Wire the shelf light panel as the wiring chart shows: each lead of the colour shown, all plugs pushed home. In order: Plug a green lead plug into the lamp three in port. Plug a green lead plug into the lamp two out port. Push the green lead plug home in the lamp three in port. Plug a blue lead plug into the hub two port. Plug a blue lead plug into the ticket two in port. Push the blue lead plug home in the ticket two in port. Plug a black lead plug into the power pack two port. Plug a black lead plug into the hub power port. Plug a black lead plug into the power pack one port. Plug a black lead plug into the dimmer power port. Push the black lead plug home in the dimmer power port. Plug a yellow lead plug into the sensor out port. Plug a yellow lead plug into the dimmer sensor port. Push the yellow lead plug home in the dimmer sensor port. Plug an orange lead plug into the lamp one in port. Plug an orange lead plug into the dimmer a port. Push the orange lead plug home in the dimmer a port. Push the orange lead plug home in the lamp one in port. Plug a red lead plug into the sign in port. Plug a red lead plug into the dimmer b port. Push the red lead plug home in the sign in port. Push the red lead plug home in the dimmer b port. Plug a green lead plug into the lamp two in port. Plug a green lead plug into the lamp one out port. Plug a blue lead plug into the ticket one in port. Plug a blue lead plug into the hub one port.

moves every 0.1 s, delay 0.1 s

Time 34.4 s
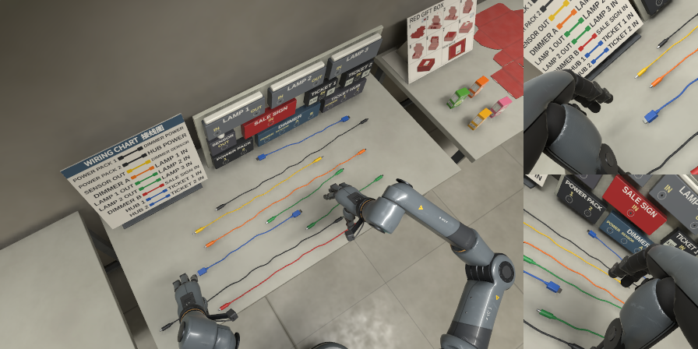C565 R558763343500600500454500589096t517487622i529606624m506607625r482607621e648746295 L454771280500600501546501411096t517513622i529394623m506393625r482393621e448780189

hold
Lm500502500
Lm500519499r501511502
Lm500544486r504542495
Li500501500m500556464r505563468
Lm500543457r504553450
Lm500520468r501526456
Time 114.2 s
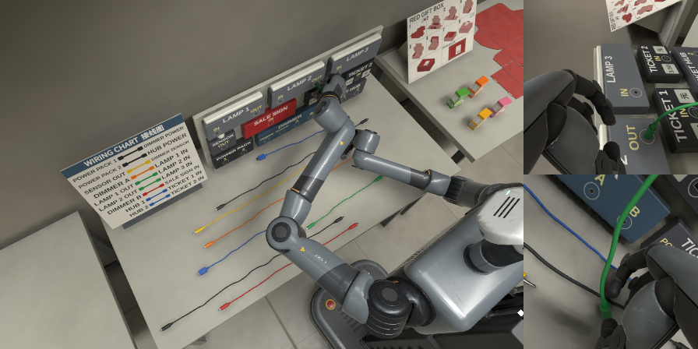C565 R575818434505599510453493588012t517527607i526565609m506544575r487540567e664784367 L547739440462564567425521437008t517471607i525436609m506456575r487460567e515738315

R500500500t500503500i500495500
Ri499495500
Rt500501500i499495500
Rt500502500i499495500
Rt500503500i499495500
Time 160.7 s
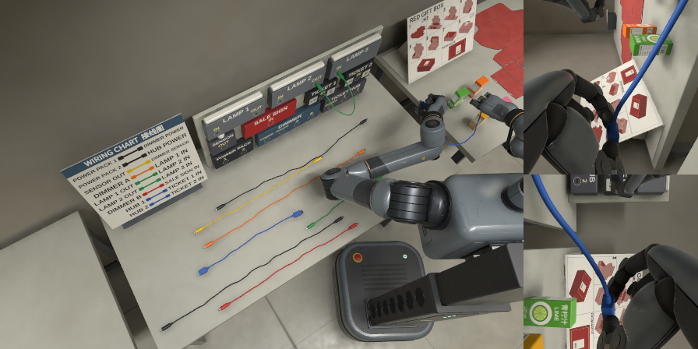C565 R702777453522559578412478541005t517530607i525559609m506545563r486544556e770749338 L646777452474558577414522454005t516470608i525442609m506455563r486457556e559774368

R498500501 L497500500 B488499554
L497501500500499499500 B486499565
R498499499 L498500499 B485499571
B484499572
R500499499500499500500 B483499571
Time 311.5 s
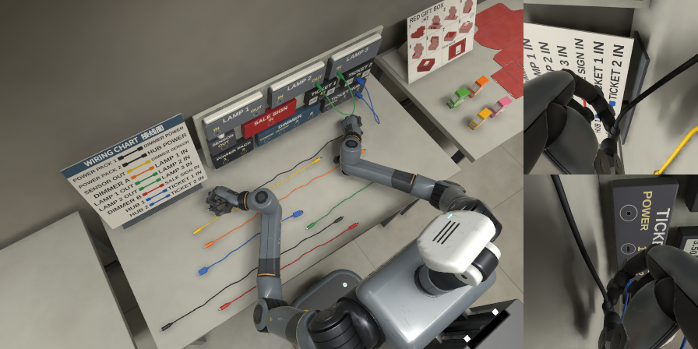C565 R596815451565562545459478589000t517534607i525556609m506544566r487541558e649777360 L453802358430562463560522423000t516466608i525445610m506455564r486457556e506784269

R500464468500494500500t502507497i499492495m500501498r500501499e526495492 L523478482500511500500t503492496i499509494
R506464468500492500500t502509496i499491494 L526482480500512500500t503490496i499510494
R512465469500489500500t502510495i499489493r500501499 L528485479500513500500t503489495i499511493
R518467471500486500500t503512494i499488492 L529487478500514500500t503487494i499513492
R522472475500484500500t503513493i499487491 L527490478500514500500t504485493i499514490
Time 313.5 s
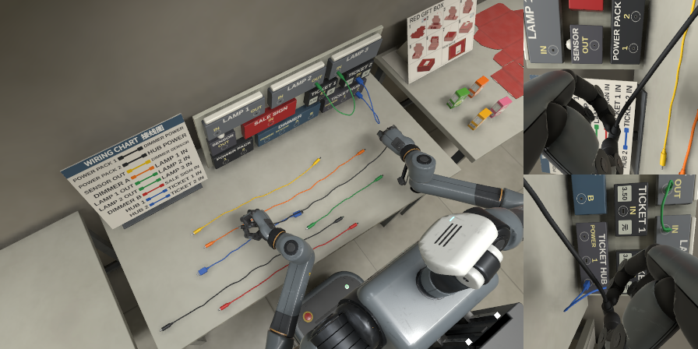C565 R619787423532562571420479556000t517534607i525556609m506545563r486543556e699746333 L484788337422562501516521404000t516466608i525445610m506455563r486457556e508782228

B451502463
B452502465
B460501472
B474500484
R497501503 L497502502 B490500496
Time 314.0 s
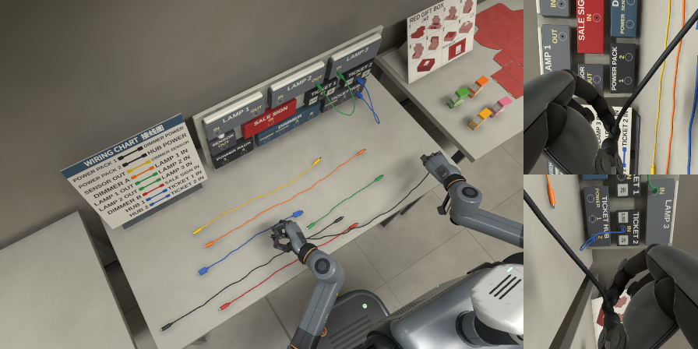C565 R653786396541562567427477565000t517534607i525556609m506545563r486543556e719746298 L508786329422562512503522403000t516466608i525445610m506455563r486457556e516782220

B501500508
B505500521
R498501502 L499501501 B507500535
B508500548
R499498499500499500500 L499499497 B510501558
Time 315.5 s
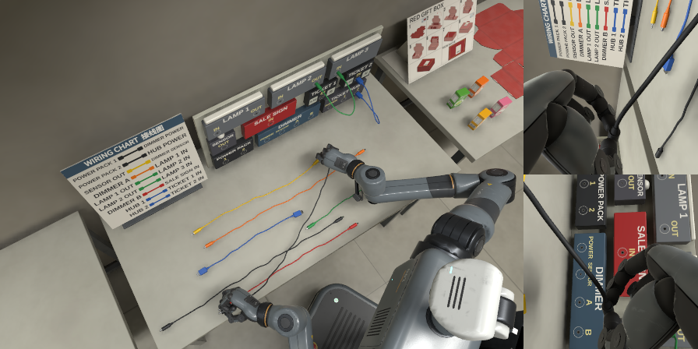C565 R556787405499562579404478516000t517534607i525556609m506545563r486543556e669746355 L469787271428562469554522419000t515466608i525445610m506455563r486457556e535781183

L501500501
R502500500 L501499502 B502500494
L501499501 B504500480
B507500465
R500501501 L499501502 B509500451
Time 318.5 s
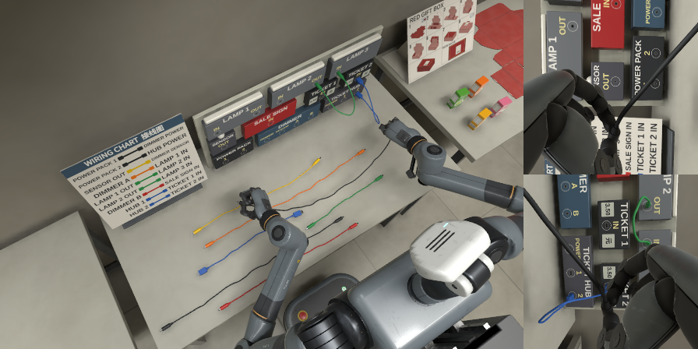C565 R613775426521562575412479542000t517533608i525555609m506545563r486543556e697737329 L482773355425563522490522403000t515466608i525445610m506455564r486457556e492780241

R481499517500481500500t502510496i499491494 L500491534500517500500t503488495i499511493
R480505517500481501500t502511495i499490493 L500498534500517499500t503487494i499512492
R479511518500481501500t503513494i499488492 L500504534500517499500t503485493i499514491
R478516519500481500500t503514493i499487491 L500510534500517499500t504484491i499515489
R477520521499481500500t503515492i499486490 L501517534500517499500
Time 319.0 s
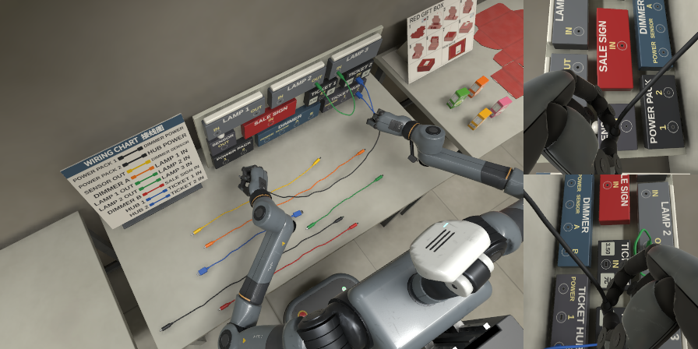C565 R601777436493563578403478509000t517533608i525555609m506545563r486543556e694732340 L483771375436563543460521411000t515466608i525445610m506455564r486457556e483774251

R476523523499481500500 L501523534500517499500t504484492
R475526526500482500500 L500530533500517499500
R473529528500482500500 L500536533500517499500
R472531529499483500500 L501541530500515499500
R472529530499485500500 L501544526500513500500
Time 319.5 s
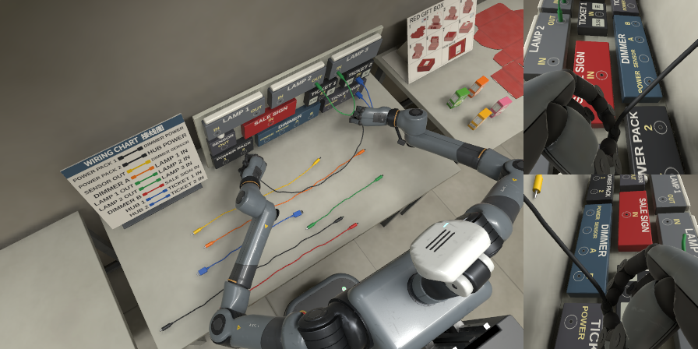C565 R587791450467563571406479475000t517533608i525555609m506545563r486543556e681738358 L484785394453564561435521427000t515466608i525445610m506455564r486457556e477768260

R475524526499488500500 L500542520500511500500
R481518521500492500500 L500534513500508499500
R490509512500496500500 L500520506
Rt503514494i499487492 L500506501500501500500t504486493i499514491
Rt503512495i499489493 Lt504488494i499512492
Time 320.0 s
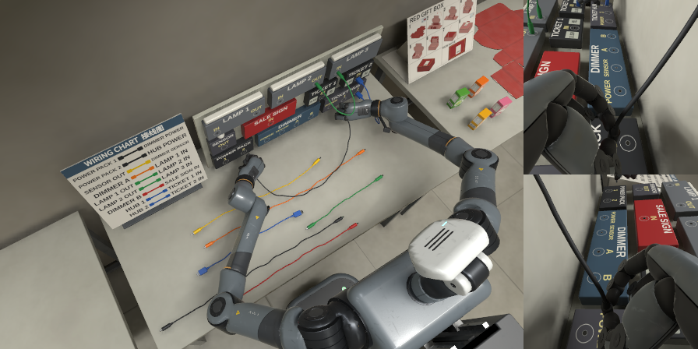C565 R576801461456564563411478460000t517533608i525555609m506545563r486543556e660746371 L484802403462564567426522437000t515466608i525445610m506455564r486457556e476764269

Rt502507497i499493496 Lt503492496i499508494m500500499
Lt503493497i499508495
R500502501t502508496i499492495 L500502501t503491496i499509494
R498509503t503511495i499489493 L502508507500501500500t503488494i499511492m500500501
R496517506501500500500 L503514514i499512492
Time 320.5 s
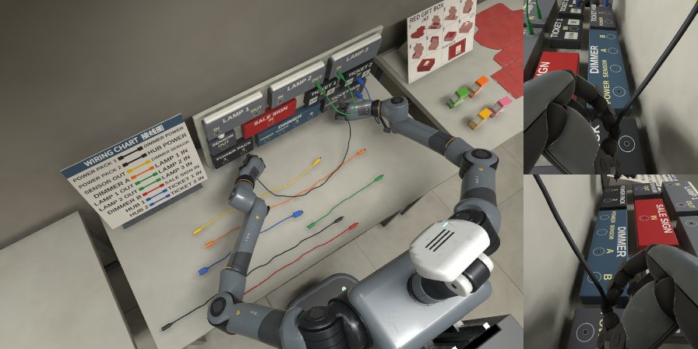C565 R577802461456564564411478460000t517533608i525555609m506545563r486543556e660746371 L484802403462564567425521437000t516466608i525445610m506455563r486457556e476764269

R494519509t503513494i499488492 L502515517t503487494
R494517510 L502515516
R495511508500501500500 L500509513
R496505506i499488493 L498504508
R496500506 L497500506
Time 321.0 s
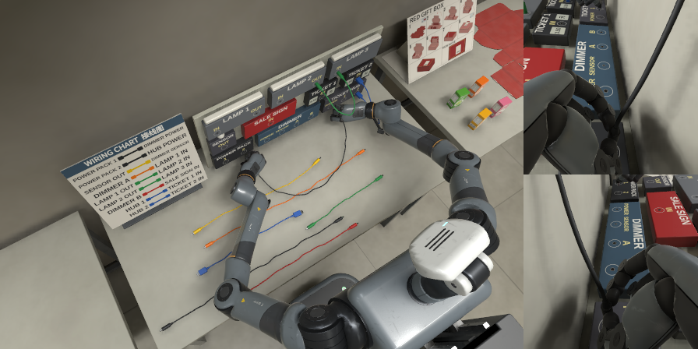C565 R574810466457563564411478461000t517534608i525555609m506545563r486543556e651752373 L485809412462564567425521437000t515466608i525445610m506455564r486457556e480765278

R497500505 L497501506
R498500503
L499500501
hold
hold
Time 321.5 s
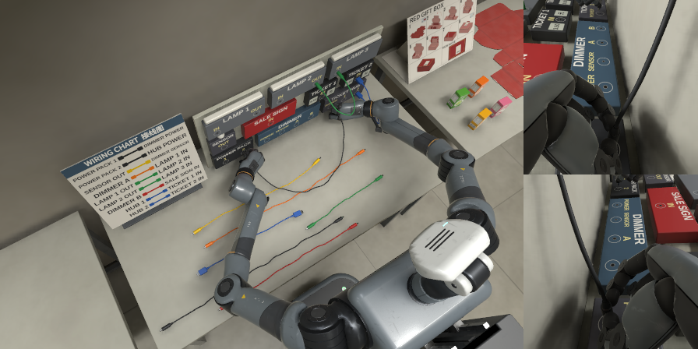C565 R573810468457563564411478461000t517534608i525555609m506545563r486543556e647753374 L483809414462564567425521437000t515466608i525445610m506455564r486457556e480764281

hold
hold
R500501500
hold
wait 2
R499501502 L499500502
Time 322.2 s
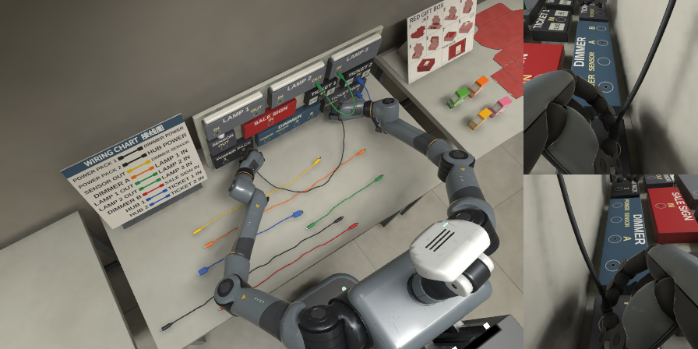C565 R573810468457563564411478461000t517534608i525555609m506545563r486543556e647753374 L483809413462564567425521437000t515466608i525445610m506455564r486457556e480764281

R498501503 L499500504
R497501503 L499500505
R497500504 L498500504
R498499503 L498500502
R499499502 L498500501
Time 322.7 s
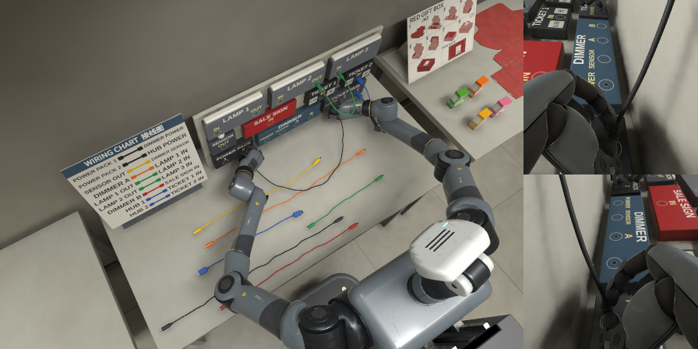C565 R572811469457563564411478461000t517534608i525555609m506545563r486543556e644753375 L483809415462564567425521437000t515466608i525445610m506455564r486457556e480763283

R498500502 L498500502
R498500503t503514493i499487491 L498499502
Rt503516492i499485490
Rt504519490i499483488 Lt505485492i499515490
Rt504521488i499481486 Lt505482490i499517488
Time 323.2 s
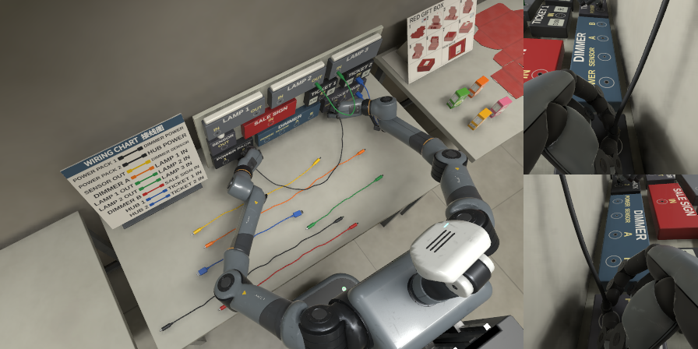C565 R571811470457563564411478461000t517533608i525555609m506545563r486543556e642753375 L482809416462564567425521437000t515466608i525445610m506455564r486457556e480762284

Rt504523486i498480484 Lt505480489i498518487
Rt505525484i498478482 L499501501t504484491i499515490m500500499r500499499
R498500502 L499501502t504484492
R498500503 L498500503t505482490i499516488
R498500504 Lt505480489i498518487r500500501
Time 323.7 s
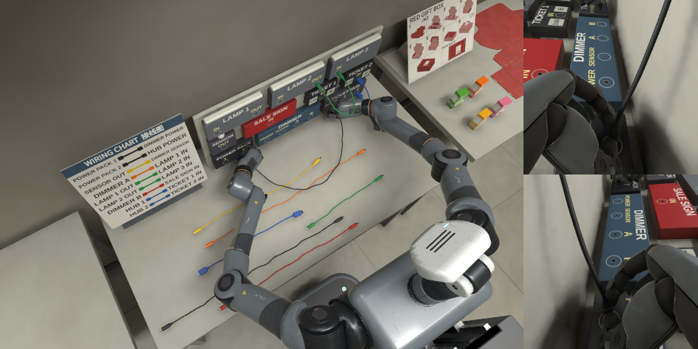C565 R571811470457563564410478461000t517534608i525555609m506545563r486543556e642753375 L482809416462564567425522437000t515466608i525445610m506455563r486457556e480762284

R497500504 L498501503t506477487i499520485
R497500504 L497501503t506475485i498522483
R497500504 L497501503t506474484i498523482
hold
hold
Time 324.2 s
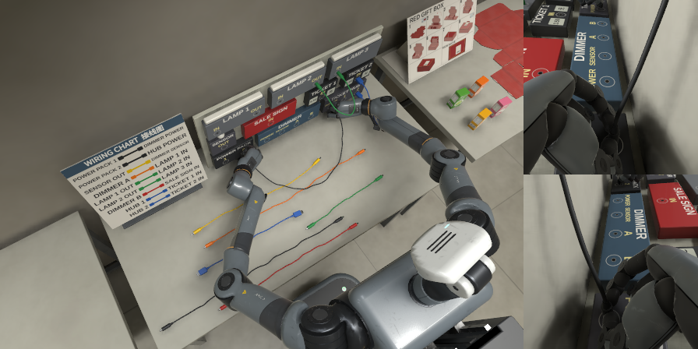C565 R571811470457563564411479461000t517534608i525555609m506545563r486543556e640753375 L482809416463564567425522437000t516466608i525445610m506455563r486457557e480761284

R497500504 L497501504
R497500505
R496501505 L497501504
R496501506 L497501505
hold
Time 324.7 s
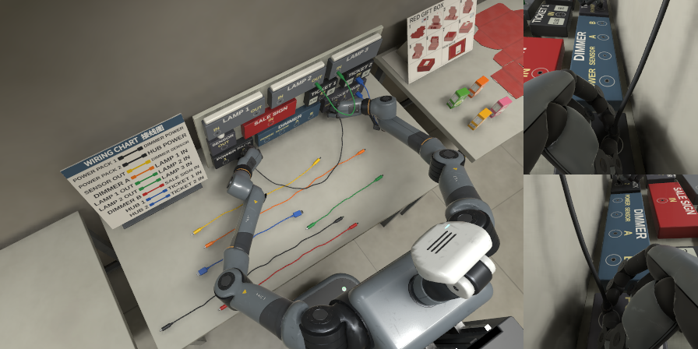C565 R571811470457563564411478461000t517534608i525555609m506545563r486543556e640754375 L482809416463564567425522437000t515466608i525445610m506455563r486457557e480761285

hold
R496501505505500493500 L497501503
R495501504509500487500 L498501502
R495502503510500484500 L498502502
R496502502510500484500
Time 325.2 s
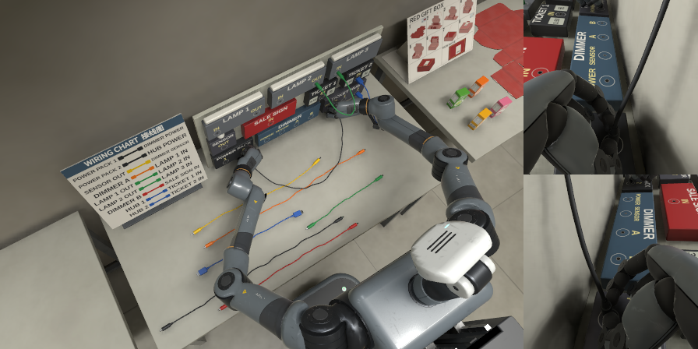C565 R571811471463563568409490460000t517533608i525555609m506545563r486543556e642752376 L482809416463564567425522437000t515466608i525445610m506455563r486457557e480761285

R496501502510500484500 L497502503
R496501502509500486500
R497500503502500497500i498479484 L497502504
R498500504494499509500 L496502504
R499500504490499515500 L496501505
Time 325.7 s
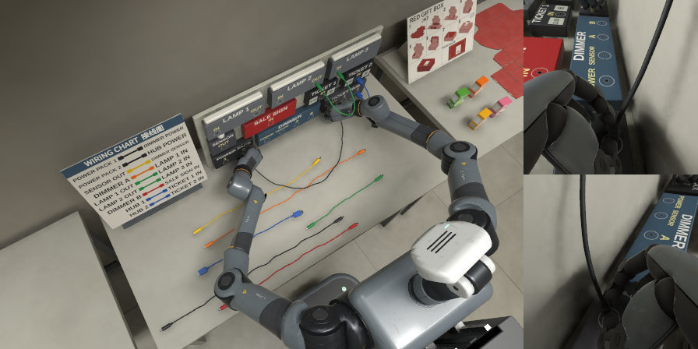C565 R570811471477559577409516461000t517533609i525555608m506545563r486543556e646746377 L482809416463564567425522437000t515466608i525445610m506455563r486457557e480761285

R499500504490500517500
R498500504490500517500
R498500505490500516500
R498500505490500516500
R498501505491500514500
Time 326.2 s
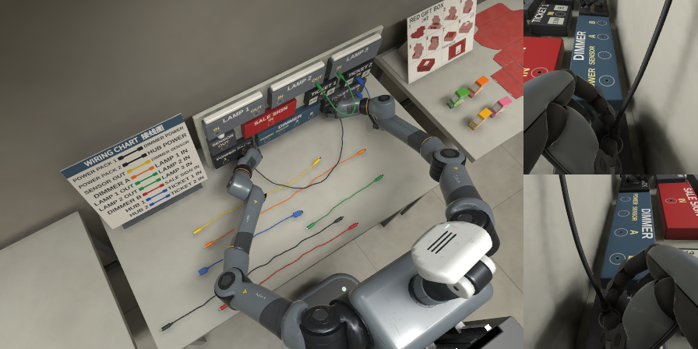C565 R571811471458563565410481460000t516534609i525555608m506545563r486543556e639753376 L481809417462564567425522437000t515466608i525445610m506455563r486457557e480761285

R497501504498500503500
R496500503506501492500
R496500503506500492500t506526483i498479485
R497500503
hold
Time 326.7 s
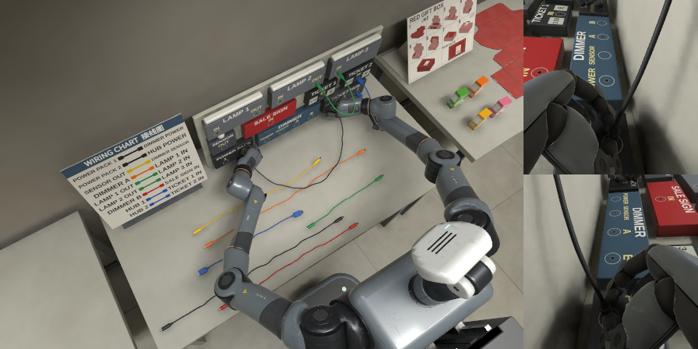C565 R571811471456563564411478461000t517533609i525555608m506545563r486543556e637754375 L481809417462564567425521437000t515466608i525445610m506455563r486457557e480761285

hold
R497500504 L496502505496500507500
R496500505 L497502506491500514500
L497502506490500517500
R496500506 L497502505490500517500
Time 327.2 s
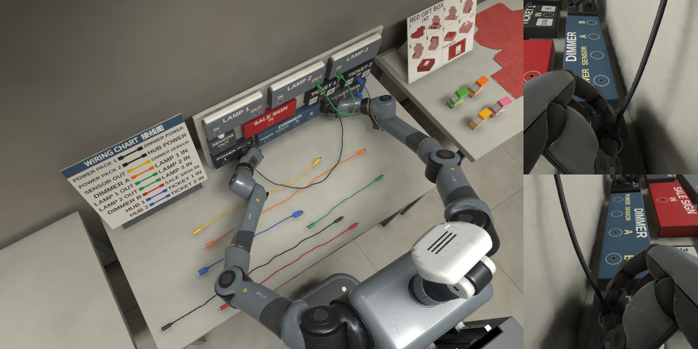C565 R571811471456563564411478460000t517533609i525554608m506545563r486543556e637754376 L481809417456564563423510436000t515466608i525445610m506455563r486457557e480760287

Rt506526482 L497502505490500517500
L497502505491500514500t507474483
R495500506 L496502504498500503500
L495501504505500491500
Rt505525483i498479484 L494501503509500485500
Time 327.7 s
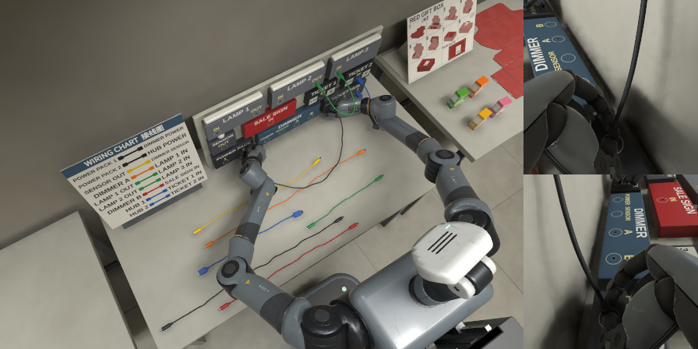C565 R571811471456563564411478460000t517533609i525555608m506545563r486543556e637754376 L482810417442561555424484437000t515466608i525445610m506455563r486457557e481758291

L494501503510500483500
L494502503510500483500
L494502503510500484500
L494502503510500484500
L495502503509500486500
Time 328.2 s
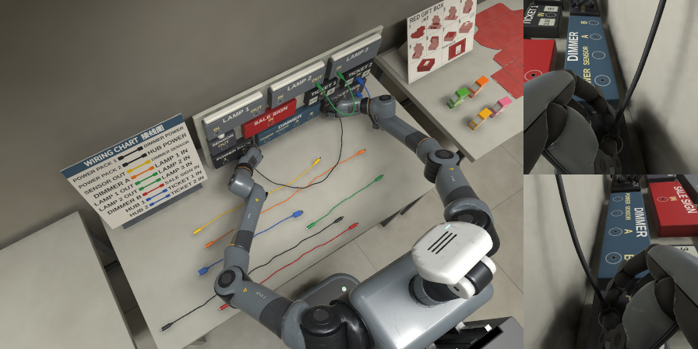C565 R570811471456563564411478460000t516533609i525554608m506545563r486543556e636754376 L481809417461564566424519437000t515466608i525445610m506455563r486457557e480760286

R497500505 L496502505502500497500
L497502505495500508500
L497501505495499508500
L496502505497499504500
L496502504499500501500
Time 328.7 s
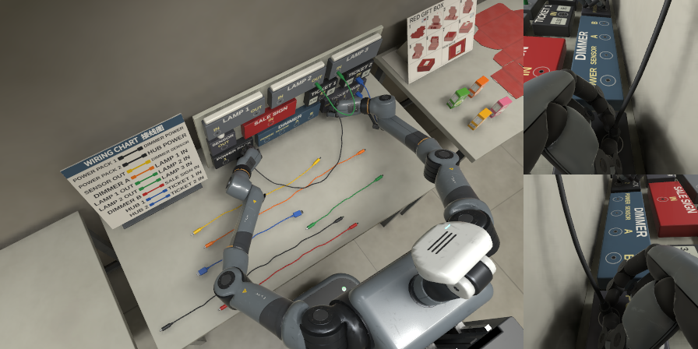C565 R570811472456563564411478460000t516533609i525554608m506545563r486543556e636754376 L481809417463564567425523438000t515466608i525445610m506455563r486457557e480761285

hold
hold
L497502505496500507500
R496500505 L497502505492500514500
L497502505490500517500
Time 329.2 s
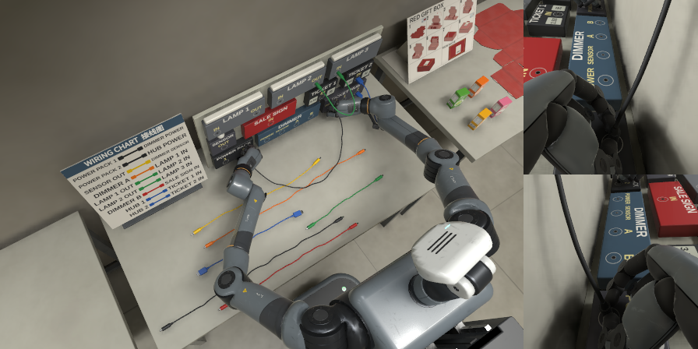C565 R570811472456563564411478460000t516533609i525554608m506545563r486543556e636754376 L481809417460564566424517437000t515466608i525445610m506455563r486457557e480760286

R496500506 L498502505489500517500
L498502505489500517500
L497502504491500514500
L497502504498500503500
L496501503506500491500
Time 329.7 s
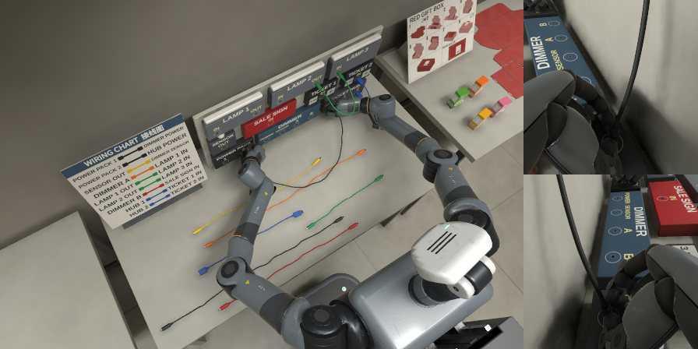C565 R570811472456563564411478460000t516533609i525554608m506545563r486543556e635754376 L481810417442561554424483437000t515466608i525445610m506455563r486457557e481757292

L495501502509500485500
L495501502510500483500
L495501502510500483500
L495501502510499484500
L495501502510499484500
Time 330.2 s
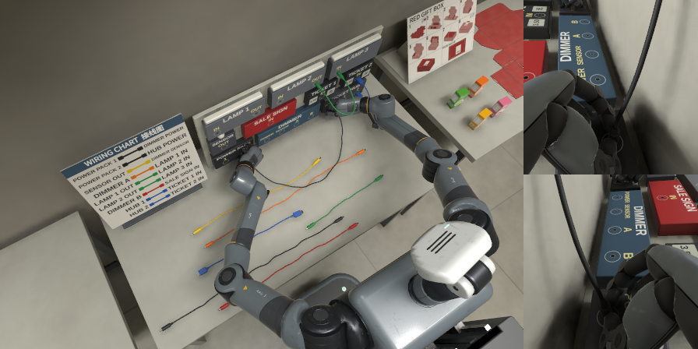C565 R570811472456563564411478460000t515534609i525554608m506545563r486543556e635754376 L481809417458564564423512437000t515466608i525445610m506455563r486457557e480759287

L496502502508500486500
L497502503502500497500
L498501503495500508500
L498501503495500508500
L497502503498500504500t508474482i498523482
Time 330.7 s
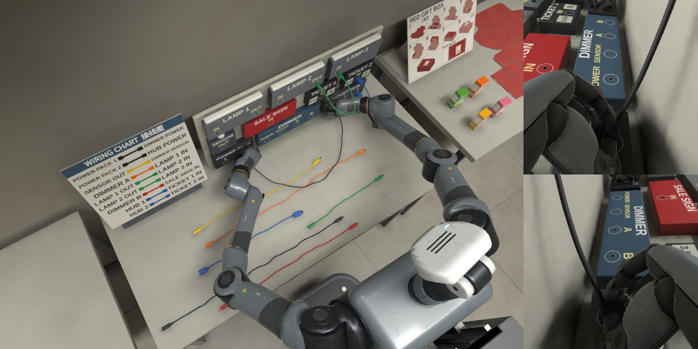C565 R570811472456563564411478460000t515534609i525554608m506545563r486543556e635754376 L481809417465564568426525438000t515466608i525445610m506455563r486457557e479760286

hold
hold
R499501501 L497502503
R500501500 L497502504
R500501499500500500500 L496501504
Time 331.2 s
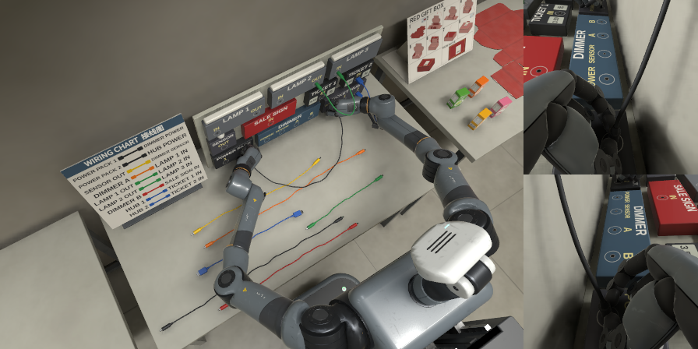C565 R570810472456563564411478460000t515534609i525554608m506545563r486543556e636754376 L481809417463564567425521438000t515466608i525445610m506455563r486457557e480760286

R500501498 L496501504
hold
hold
R498502500 L498502501
R498501502 L500502499
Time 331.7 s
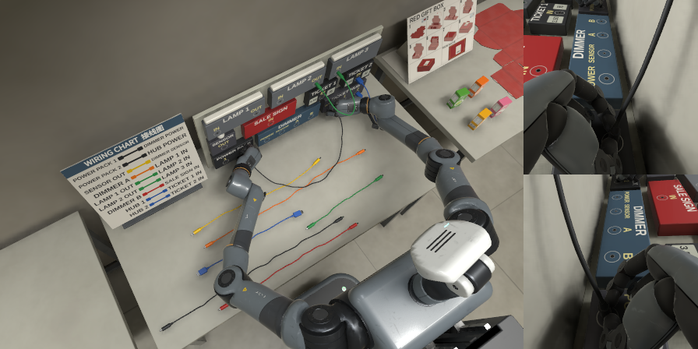C565 R570810472456563565411478461000t515533609i525554609m506545563r486543556e637754376 L481809418463564567425521438000t516466608i525445610m506455563r486457557e480760286

R498501502 L501502498
R498502503 L502502498t507477485i499520485r500500499
Lt507478486i499519486
R498501503 L502502498t508476483i499521483
Rt507526483 Lt508474481i498523481
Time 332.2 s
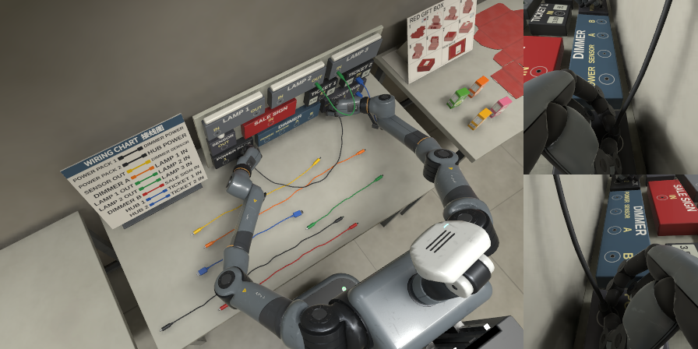C565 R570811472456563564411478461000t515533609i525554608m506545563r486543556e636754376 L481809417462563567425521438000t515465609i525445610m506455563r486457556e480761285

Lr500500501
L501501499
R498501502 L500501501
R499501501 L498501502
L497501503t508475483i499522483
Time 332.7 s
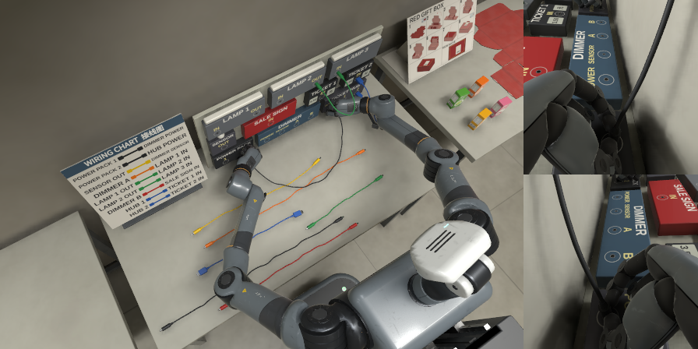C565 R570810472457563564411478461000t515533609i525554609m506545563r486543556e636754376 L481809417462564567425521438000t515465609i525445610m506455563r486457557e480761285

L496501504t507479486i499519486r500500499
R499501501 L496501504t507477485i498520485
L497502503t507475482i499522482
L499502501t507474482i499523482
L500502500t505478487i498519486
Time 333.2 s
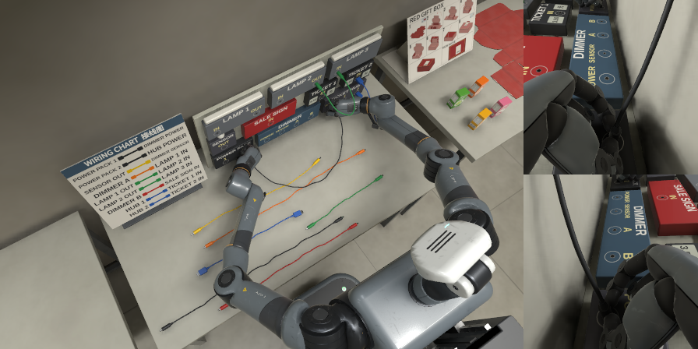C565 R570810472456563564411478461000t515533609i525554609m506545563r486543556e636754376 L481809418463564567425521438000t516466609i525445610m506455563r486457556e480760286

L500502499t502491496i499508496
Lt500501500i500499500
Lt500502500
Lt501502500i500498500
Lt501503500i500497500
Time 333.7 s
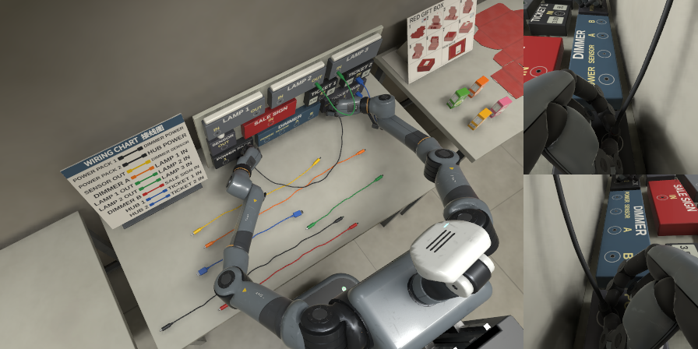C565 R570810472456563564411478461000t515533609i525554609m506545563r486543556e637754376 L481809417462564567425521438001t516467609i525443611m506455563r486457556e480761285

L500501501t501505499i501494499m500500501r500501501
Lt501508499i501492498m500501506r500501505
Lt501504499i501494499m500501508r500501505
Lt500501500i500498500m500501508r500501505
L500499500t500498500m500500506r500501505
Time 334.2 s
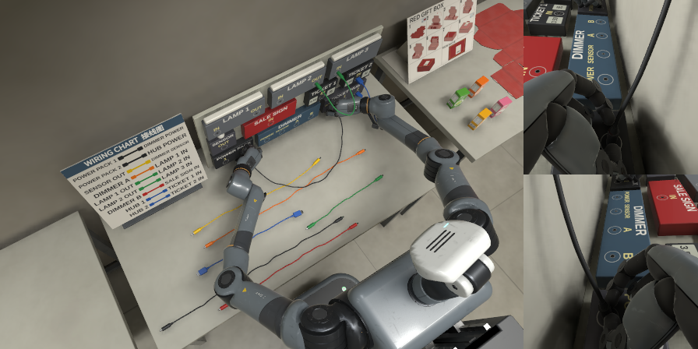C565 R570810472456563564411478461000t515533609i525554609m506545563r486543556e637754376 L481810417462564567425521438011t517474608i526435609m506456569r487458560e480761285

L502491493i500501500m500500504r500501505
Rt508526482 L504482484r500501504
L503479479r500501503
L501481479m500500501
L501489487
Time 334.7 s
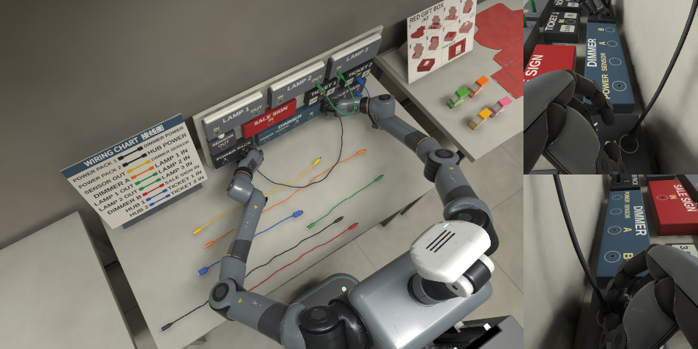C565 R570810472456563564411478461000t515533609i525554609m506545563r486543556e637754376 L482802410462564567425521438009t517472608i525436609m506456574r487460566e477761278

hold
hold
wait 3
L499501501
hold
hold
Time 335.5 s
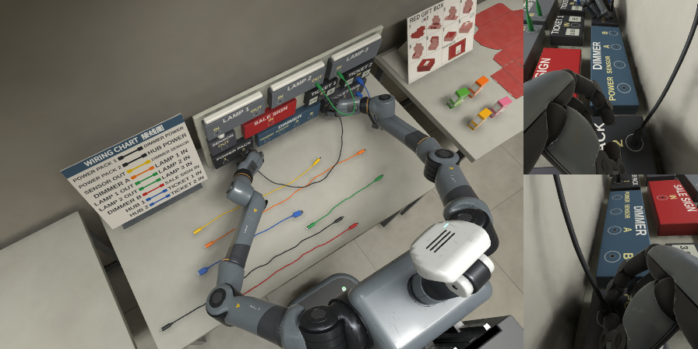C565 R570810472456563564411478461000t515533609i525554609m506545563r486543556e637754376 L483800408462564567425521438009t517472608i525436609m506456575r487460567e475761274

Rt507522487i499482487
Rt503509496i500493496
Rt500499500i500501500
hold
Rt500498500i500502500
Rt500497500i500503500
Rt501494500i501506500m500500501r500499501
Rt502494499i501508500m500499505r500498505
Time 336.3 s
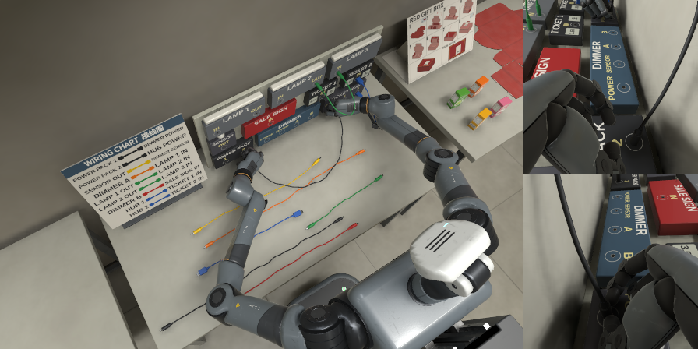C565 R570811472456563564411478460003t515531609i525556608m506545563r486543556e636754376 L483800408462564567425521438009t517472608i525436609m506456575r487460567e475761274

Rt502497499m500498507r500497508
Rt501500499m500498508
R500499499t500502500m500500506r500498507
R505491495m500501504r500500507
R512482489t500501500m500501503r500500507
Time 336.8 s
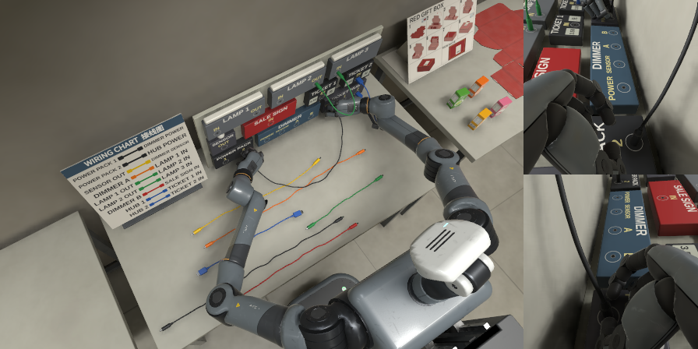C565 R570810472456563564411478460009t517528608i525564608m506543573r487539565e637754376 L482800408462564567425521438009t517472608i525436609m506456575r487460567e475761274

R519478486r500501502
R520479487r500501498
R512488493
R503497498
hold
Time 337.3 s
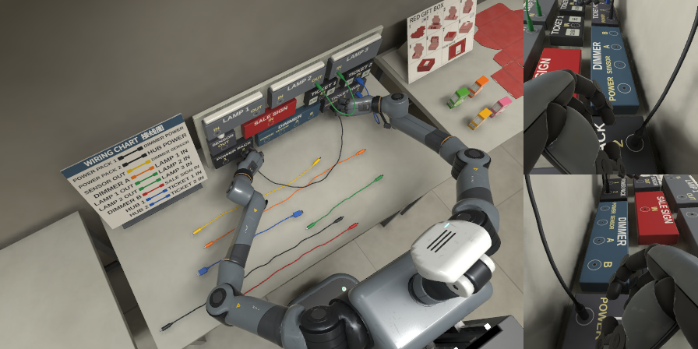C565 R578801466456563565411478461009t517529608i525564608m506544575r487540567e655748373 L483800408462564567425521438009t517472608i525436609m506456575r487460567e475761274

hold
hold
R503500484500505500500t500499500i500501501 L495500486500495500500t500501500i500499500
R504500467500510500500 L488501472500491500500
R504497456500512500500i500501500 L483500459500487500500
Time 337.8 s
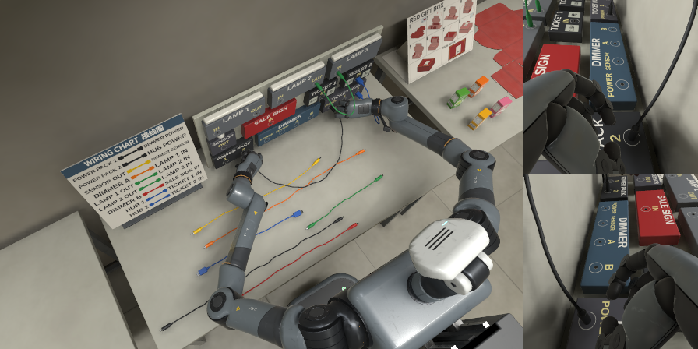C565 R578802462460563566409479465009t517528608i526564609m506544575r487540567e659748371 L481801404459564565428521434009t517472608i526436609m506456575r487460567e476763272

R502494453501514501500 L480498453501485500500
R499495453501515501500 L478501452501484500500
R498496456500516500500 L478502452500483500500
R497496459500516500500 L479501452500483501500
R497496460500515500500 L479501452500484501500
